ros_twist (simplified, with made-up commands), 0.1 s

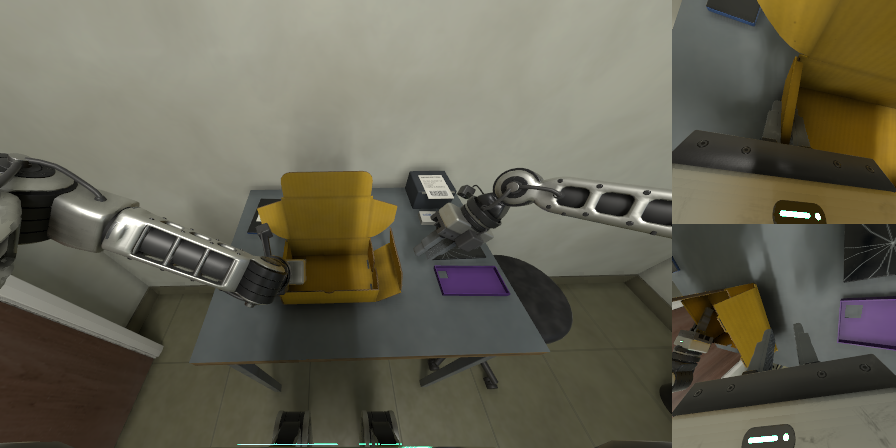R 412 -203 895, -2 50 -87, 3 -87 -50, 28. L 415 121 826, 60 2 -80, 3 -100 -1, 9. Base. Head 0 48. Camera 119 0 1314, 67 0 -74, 0 -100 0

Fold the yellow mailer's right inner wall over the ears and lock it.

right_twist: {linear: {x: -0.001, y: 0.026, z: -0.115}, angular: {x: 0.07, y: 0.01, z: -0.04}}
right_gripper: {position: 0.028}
left_twist: {linear: {x: 0.000, y: 0.000, z: 0.000}, angular: {x: 0.00, y: 0.00, z: 0.00}}
left_gripper: {position: 0.000}
cmd_vel: {linear: {x: 0.000, y: 0.000}, angular: {z: 0.00}}
head: {pan: 0.00, tilt: 0.00}
